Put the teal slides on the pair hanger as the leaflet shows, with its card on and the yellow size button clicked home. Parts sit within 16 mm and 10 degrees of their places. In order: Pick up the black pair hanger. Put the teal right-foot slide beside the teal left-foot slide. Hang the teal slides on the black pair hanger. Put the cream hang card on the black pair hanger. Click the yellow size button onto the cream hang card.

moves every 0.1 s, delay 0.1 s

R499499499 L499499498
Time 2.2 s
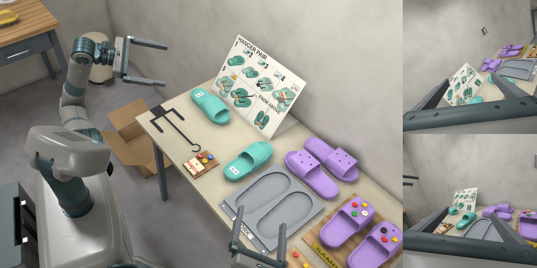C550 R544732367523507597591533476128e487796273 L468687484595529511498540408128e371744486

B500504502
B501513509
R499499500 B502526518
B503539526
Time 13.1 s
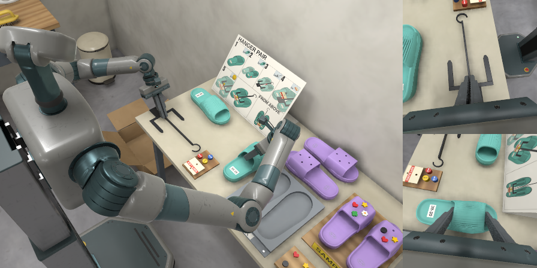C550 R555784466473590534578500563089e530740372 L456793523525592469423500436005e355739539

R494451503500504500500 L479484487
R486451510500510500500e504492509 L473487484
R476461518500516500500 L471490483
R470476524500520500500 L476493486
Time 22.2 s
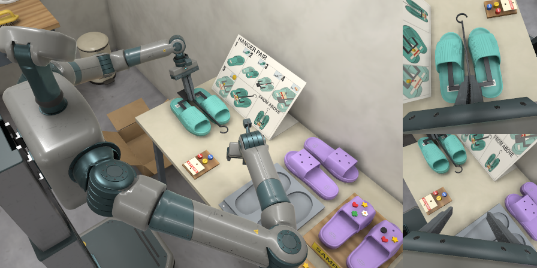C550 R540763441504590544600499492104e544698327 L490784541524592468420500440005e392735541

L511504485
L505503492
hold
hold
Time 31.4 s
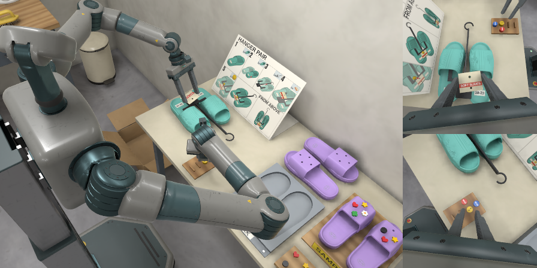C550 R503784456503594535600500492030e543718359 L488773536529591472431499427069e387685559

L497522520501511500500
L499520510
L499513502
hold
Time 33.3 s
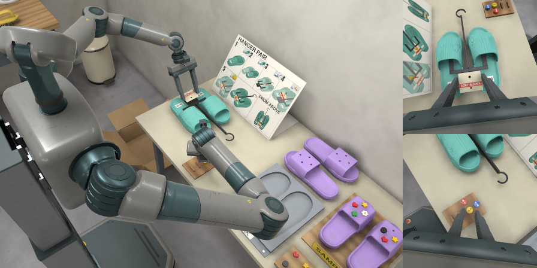C550 R503786456503594535600500492030e543718359 L487781545524592468420500440069e390691558

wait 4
R499505502 L501502498
R499511505 L503506497500499500500
R499515506 L503509497
R499514505 L502509498
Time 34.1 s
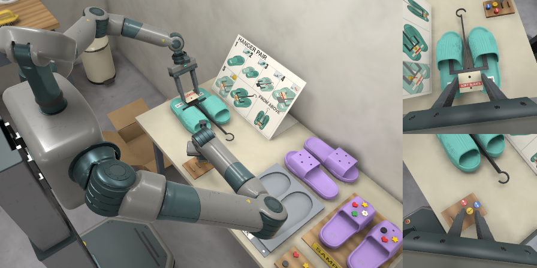C550 R503788457503594535600500492030e542719359 L487783545524592468420500440069e391692558

R499509503 L500508498500500500500
R499504501 L499506498
L499504498
L499501499
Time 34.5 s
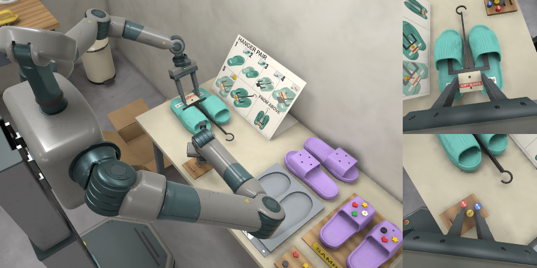C550 R503792459503594535600500492030e541721361 L488786544524591468420499439069e392694557

hold
R500499499500500500481
hold
hold
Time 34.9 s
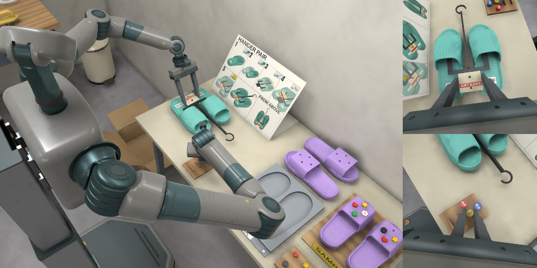C550 R503792459503594535600500492021e541721360 L488786544524591468420499439069e392694557

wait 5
L500500499
hold
hold
L500500499500500500510
hold
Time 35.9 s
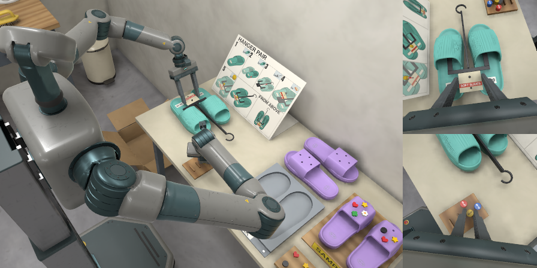C550 R503791459503594535600500492021e541721361 L488786544524592468420499439069e392694557

hold
hold
R499498499 L499497499
R499491499 L498491501
R499481499 L496482504e498489502
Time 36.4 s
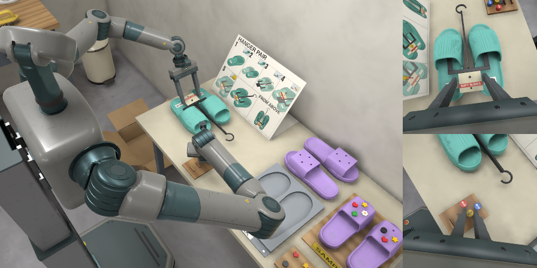C550 R503792459503594535600500492021e541721361 L488786544524591467420499439079e392694557

R499465501 L492468509
R498453506 L488457514500499500500
R496451522e508474529 L482452524500496500500
R492459538e504477545 L476456532500492500500
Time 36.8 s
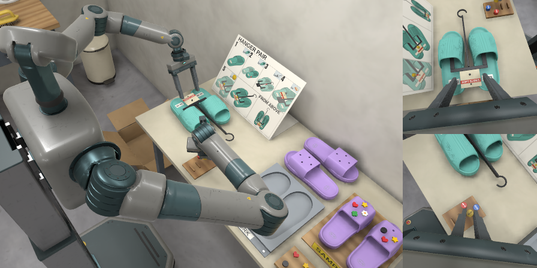C550 R503782459503593535600500492021e543717362 L486778547524592468421499439079e389689558

R490474554e497486558 L473468536500490500500
R488487562e490495562 L474478535500489500500
R488496565e485500562 L480487528500491500500
R488498565e481500561 L486491519500493500500
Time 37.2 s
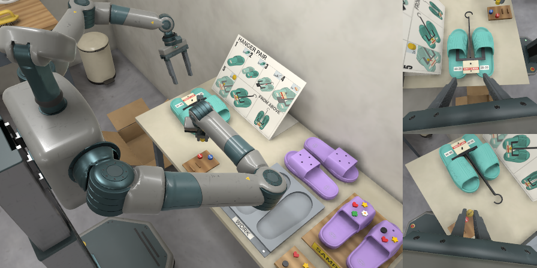C550 R500771475503594535600500492021e543711380 L477765559528591471428500431079e378683560

R488499565e478500559 L492495509
R488498565e476498557 L497496503500498500500
R488499565
R488498566
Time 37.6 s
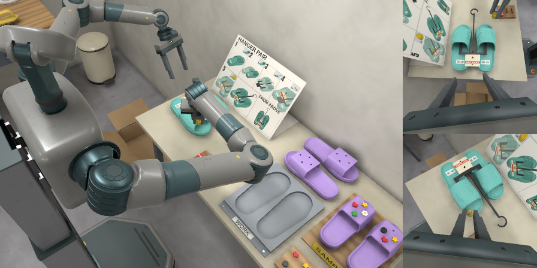C550 R496771498503594534600500492021e536710401 L474763564530591472432500427079e374682560

R488499566 L499499498
R488499566
R488500565
R489502563
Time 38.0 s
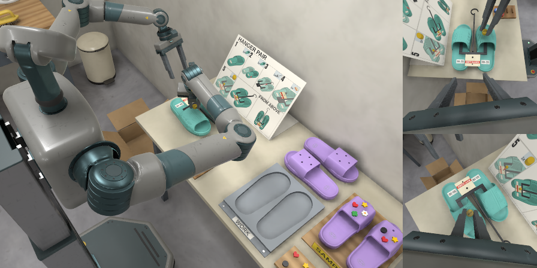C550 R492771522502594534600500492021e524708421 L473763564530591472432499426079e373682560

R491510552502500499500
R494519539
R497523522
R500521510
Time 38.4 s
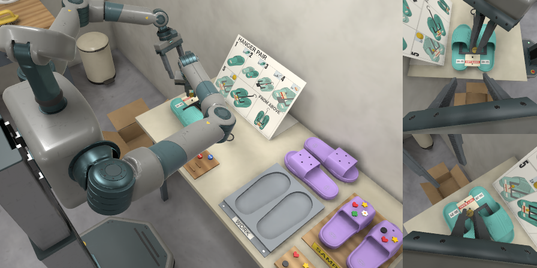C550 R488774541502594534600500492021e510708436 L473763564530591472432499426079e373682560

R500513502
hold
hold
hold
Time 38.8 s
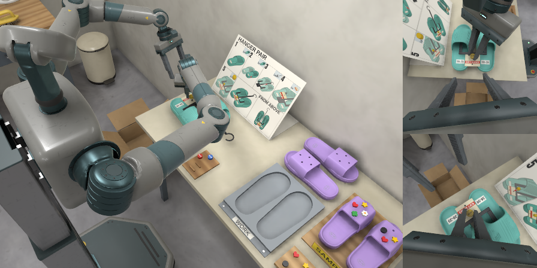C550 R488780544503593535600500492021e506710437 L474763564530591472432499426079e373682560

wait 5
R500499498
R501501498
R502502497
R503504497
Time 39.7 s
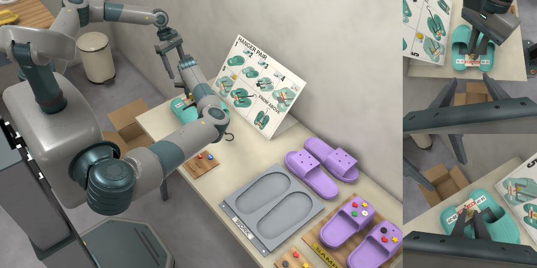C550 R488781544503593535600500492021e506711437 L473763564530591472432499426079e373682560

R502504497
R501505498
R500505498
R500505498
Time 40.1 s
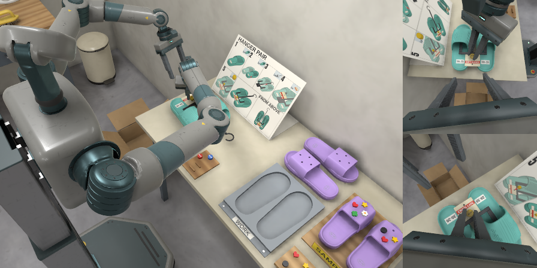C550 R489782544503593535600500492021e507711437 L473763564530591472432499426079e373682560

R500505498
R500505498
R500505498
R500504499
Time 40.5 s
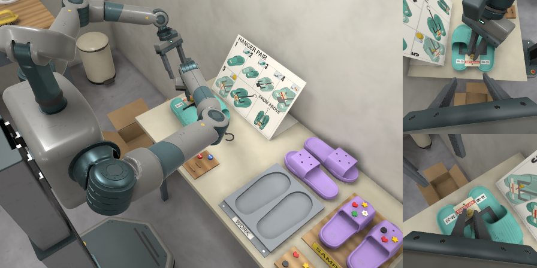C550 R489785543503593535600500492021e506713437 L473763564530591472432499426079e373682560

R500506499
R500507499
R500509499
R500511499
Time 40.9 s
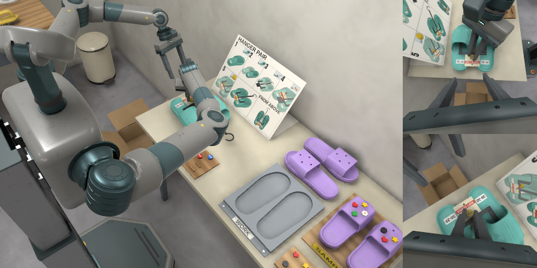C550 R489785543503593536600500492021e506713437 L473763564530591472432500426079e373682560

R500499499500500500500
R500499499
hold
hold
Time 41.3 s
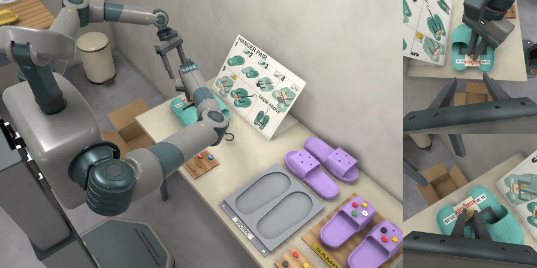C550 R489785544503593536600500492021e506713436 L474764565530591472432499426079e374682560

hold
hold
R499499498499500501510
R500499498499500501506
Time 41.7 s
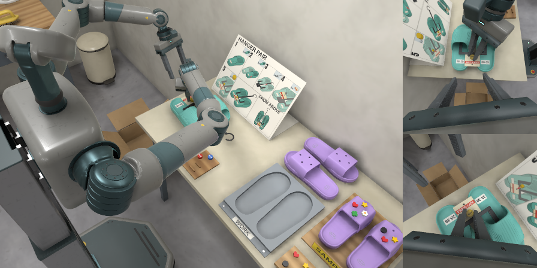C550 R489785544503593536600500492022e506713436 L473763564530591472432499426079e373682560

hold
hold
R499497498
R499491496
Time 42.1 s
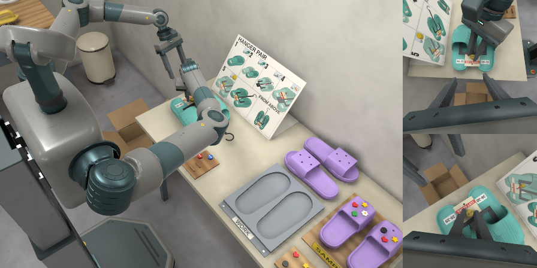C550 R489785544502594535600500492027e506713437 L473763564530591472432499426079e373682560

R499483493
R499470489
R499460483
R499454475500502500500
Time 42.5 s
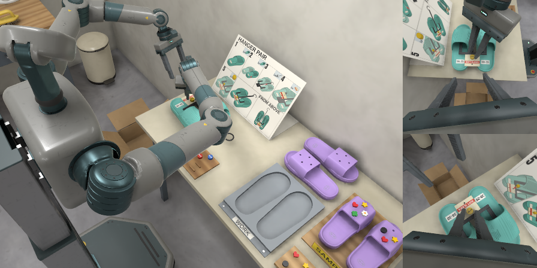C550 R488779541503593535600500492027e508711435 L473763564530591472432499426079e373682560

R500455465500504500500
R501463455500507500500
R502471447500509500500
R502477444499511500500
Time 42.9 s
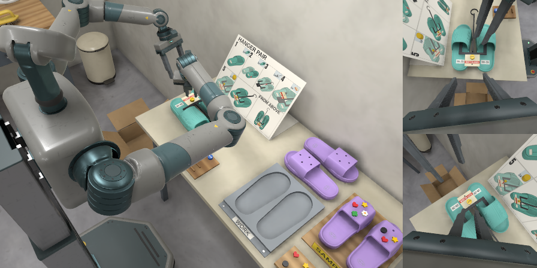C550 R489765530505593536599500487027e518705429 L473763564530591472432499426079e373682560

R502479445499511500500
R502482451499510501500
R502485458499508501500
R501489469499506501500
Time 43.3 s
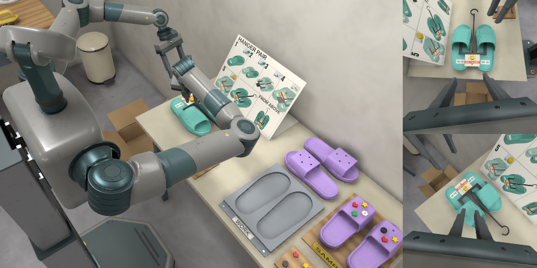C550 R490758512509593535597500475027e528703418 L473763564530591472432499426079e373682560

R501493478499504500500
R500496487
hold
hold
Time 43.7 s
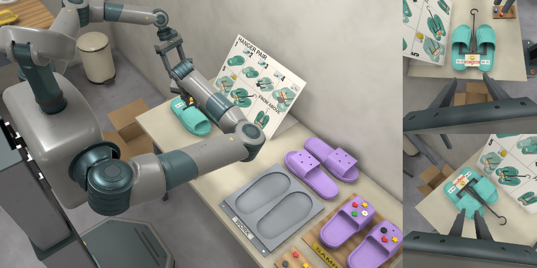C550 R490755505511593534596500470027e531702413 L473763564530591472432499426079e373682560

hold
hold
hold
hold
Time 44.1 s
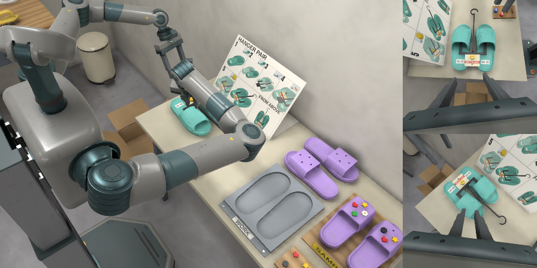C550 R490755505511593534596500470027e532702413 L473763564530591472432499426079e373682560

hold
hold
hold
hold
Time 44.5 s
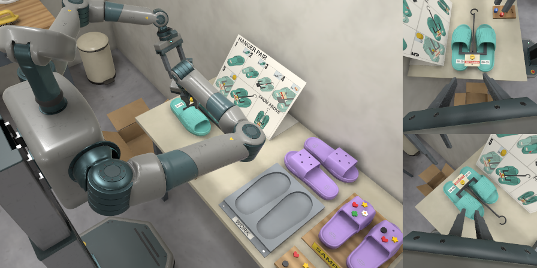C550 R490755505511593534596500470027e532702413 L473763564530591472432499426079e373682560

done
